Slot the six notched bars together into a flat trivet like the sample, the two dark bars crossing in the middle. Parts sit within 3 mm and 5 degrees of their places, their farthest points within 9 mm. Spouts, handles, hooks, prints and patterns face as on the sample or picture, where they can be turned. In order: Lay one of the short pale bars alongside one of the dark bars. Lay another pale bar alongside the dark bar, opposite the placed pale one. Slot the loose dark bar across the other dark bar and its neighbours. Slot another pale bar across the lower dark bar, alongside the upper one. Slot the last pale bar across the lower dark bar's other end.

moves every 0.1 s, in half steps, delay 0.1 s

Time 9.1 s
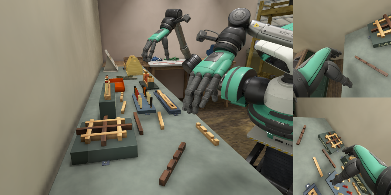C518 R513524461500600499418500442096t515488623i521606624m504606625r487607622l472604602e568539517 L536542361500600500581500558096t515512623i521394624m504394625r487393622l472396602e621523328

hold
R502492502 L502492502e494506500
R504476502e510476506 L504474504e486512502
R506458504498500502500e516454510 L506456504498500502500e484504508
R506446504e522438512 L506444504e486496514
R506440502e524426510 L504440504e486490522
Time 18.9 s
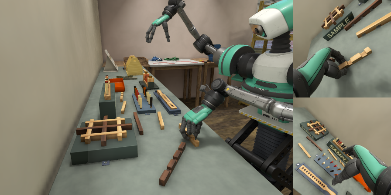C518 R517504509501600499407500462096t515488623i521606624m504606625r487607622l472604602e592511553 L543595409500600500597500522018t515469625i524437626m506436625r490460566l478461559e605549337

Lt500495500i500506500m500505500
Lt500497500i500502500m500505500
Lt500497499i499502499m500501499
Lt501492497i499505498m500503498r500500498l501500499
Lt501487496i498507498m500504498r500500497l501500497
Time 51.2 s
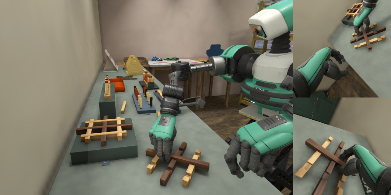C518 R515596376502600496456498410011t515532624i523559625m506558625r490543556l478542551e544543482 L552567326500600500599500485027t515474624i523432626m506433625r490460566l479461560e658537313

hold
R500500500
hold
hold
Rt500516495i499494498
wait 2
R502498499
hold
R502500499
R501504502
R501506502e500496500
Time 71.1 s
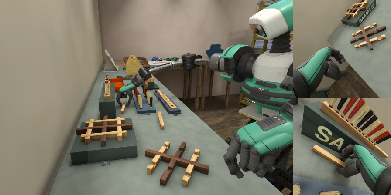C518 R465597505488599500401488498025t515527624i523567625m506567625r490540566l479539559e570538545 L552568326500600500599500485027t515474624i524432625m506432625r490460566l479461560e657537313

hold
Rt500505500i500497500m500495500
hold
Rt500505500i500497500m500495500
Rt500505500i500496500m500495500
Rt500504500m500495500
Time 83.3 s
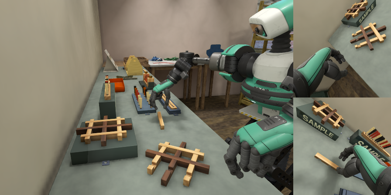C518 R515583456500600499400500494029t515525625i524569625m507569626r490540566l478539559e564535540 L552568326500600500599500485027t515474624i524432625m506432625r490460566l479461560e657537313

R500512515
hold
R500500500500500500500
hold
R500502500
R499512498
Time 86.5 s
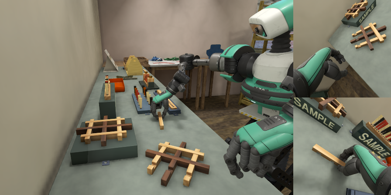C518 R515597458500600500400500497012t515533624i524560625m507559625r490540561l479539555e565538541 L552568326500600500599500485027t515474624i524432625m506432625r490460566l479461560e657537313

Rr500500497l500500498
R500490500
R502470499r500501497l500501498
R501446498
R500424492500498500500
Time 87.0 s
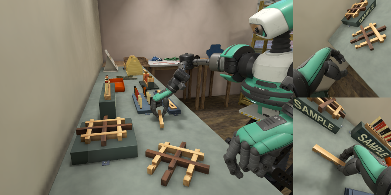C518 R515591458500600500400500498012t515533624i524560625m506559625r490541558l478540553e566537541 L552568326500600500599500485027t515474624i524432625m506432625r490460566l479461560e657537313

R498424468500492500500r500501499l500501499e481476482
R496440433500484500500e460478459
R494464406500476500500e449486441
R492482394500470500500r499501499l500501499e447496433
R492492392498466501500e453498432
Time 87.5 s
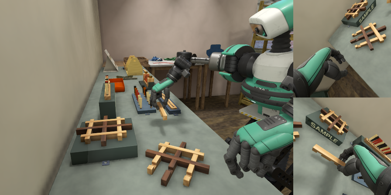C518 R514578443500600500401500484012t515533624i524560625m506559625r490541557l478541552e558533533 L552567326500600500599500485027t515474624i524432625m506432625r490460566l479461560e657537313

R493498396498464499500e461498432
R494496398498462499500e468496434
R494498400498462501500e471500431
R495502402498462501500e474504433
R493500403498462501500e478504433
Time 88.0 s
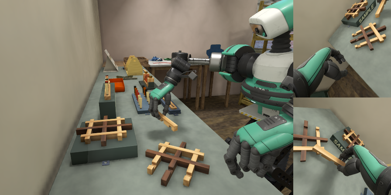C518 R513578413501600499414501449012t515533624i524560625m506559625r490542556l478542551e547533511 L552567326500600500599500485027t515474624i524432625m506432625r490460566l479461560e657537313

R493502403498462501500e481506430
R493498403496462499500e486504423
R492498401496462499500
R491498397498462501500
R492504394498464501500
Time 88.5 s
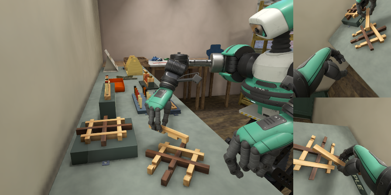C518 R511578386502600499436501423012t515533624i524560625m506559625r490542556l478542551e543534489 L552567326500600500599500485027t515474624i524432625m506432625r490460566l479461560e657537313

R491506390498468501500
R493518403498474501500
R493532421498480501500
R494538448498488501500
R496540478498494501500e508516475
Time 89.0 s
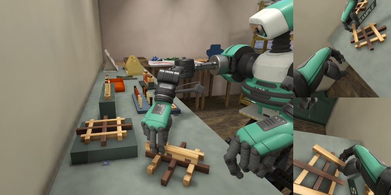C518 R509584363503600499455501411012t515533624i524560625m506559625r490542556l478542551e547538465 L552568326500600500599500485027t515474624i524432625m506432625r490460566l479461560e657537313

R497530497e499510498
R499516502
hold
hold
hold
R499508504498496501500
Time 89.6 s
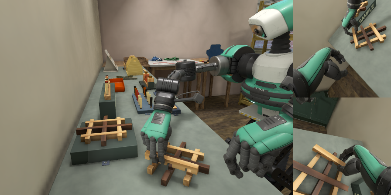C518 R509588363503600498455500410012t515533624i524560625m506559625r490542556l478542551e547540465 L552567326500600500599500485027t515474624i524432625m506432625r490460566l479461560e657537313

R499516504496494501500
R499518502498494501500
R500514500
R502512499
R501514502
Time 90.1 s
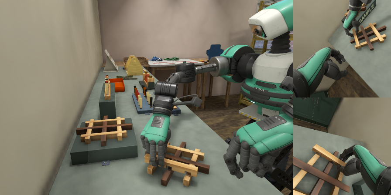C518 R509591363502600497459498409012t515533624i524560625m506559625r490542556l478542551e547542466 L552568326500600500599500485027t515474624i524432625m506432625r490460566l479461560e657537313

R501510502
hold
R500500500
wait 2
R500502500
R500506500
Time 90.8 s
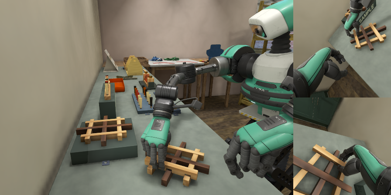C518 R509593363502600497459499409012t515533624i524560625m506559625r490542556l478542551e547543466 L552568326500600500599500485027t515474624i524432625m506432625r490460566l479461560e657537313

R500508500
R500508500
R500506500
R500510500
R500512500
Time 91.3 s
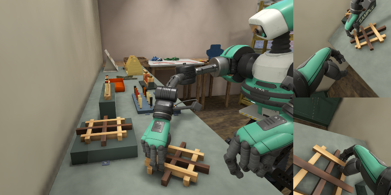C518 R509595363502600497459498409011t515533624i524560625m506559625r490542556l478542551e547544466 L552567326500600500599500485027t515474624i524432625m506432625r490460566l479461560e657537313

R500514500
R500514500
R500510500
hold
hold
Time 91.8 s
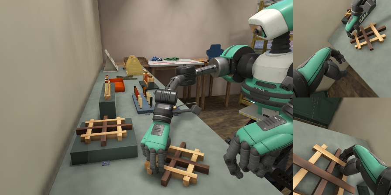C518 R509597363502600497459498409011t515533624i524560625m506559625r490542556l478542551e547545466 L552568326500600500599500485027t515474624i524432625m506432625r490460566l479461560e657537313

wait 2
Rt500506498i499497499m500496498
Rt500501500i500500501m500499500
Rt500499500i500501500m500501500
Rt500499500i500502500m500502500
Rt500498500i500502499m500503500
Rt500497500i500503500m500503500
Rt500495500i500505500m500506500r500500503l501498502
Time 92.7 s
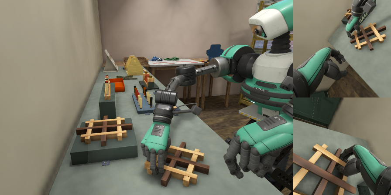C518 R509598363502600497459499409016t515531624i524562625m506561625r490542556l478542551e547545466 L552568326500600500599500485027t515474624i524432625m506432625r490460566l479461560e657537313

Rr500499504l500499503
Ri500504500m500504500r500498508l501498505
R500498500l500499503
R500488500l501498504
R500470500r500500502
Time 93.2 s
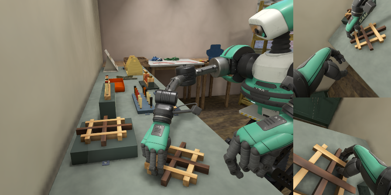C518 R509598363502600497459499409027t515526624i524568625m506568625r490540564l478540556e547545466 L552568326500600500599500485027t515474624i524432625m506432625r490460566l479461560e657537313

R500450506r500500502l501499503
R498436517e491466519
R494428533t500494500i500505500m500506500
R491432552t500491500i500509500m500509500
R487440568
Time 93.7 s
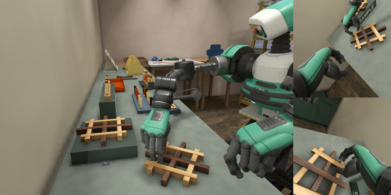C518 R508585366502600497459498409029t515525624i524569625m506569625r490540566l479539559e545539470 L552568326500600500599500485027t515474624i524432625m506432625r490460566l479461560e657537313

R485446576
R485452574
R487458568
R490468555e500484546
R492478539
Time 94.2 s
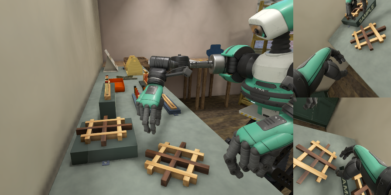C518 R504570386502600497459498409045t515517624i524577625m506577625r490540566l479539559e543534489 L552568326500600500599500485027t515474624i524432625m506432625r490460566l479461560e657537313

R496486524
R499494511
hold
hold
hold
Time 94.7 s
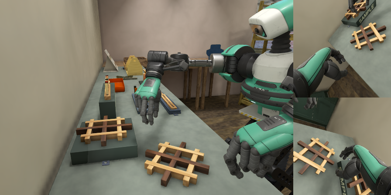C518 R503568390503600497459499409045t515517624i524577625m506577625r490540566l479539559e543533491 L552568326500600500599500485027t515474624i524432625m506432625r490460566l479461560e657537313

R500498500501500502500
hold
hold
hold
hold
hold
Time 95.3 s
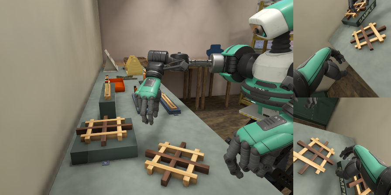C518 R503568390502600497459498409045t515517624i524577625m506577625r490540566l479539559e543533491 L552568326500600500599500485027t515474624i524432625m506432625r490460566l479461560e657537313

hold
hold
hold
hold
hold
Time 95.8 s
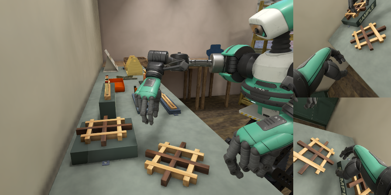C518 R503568390502600497459498409045t515517624i524577625m506577625r490540566l479539559e543533491 L552568326500600500599500485027t515474624i524432625m506432625r490460566l479461560e657537313

done
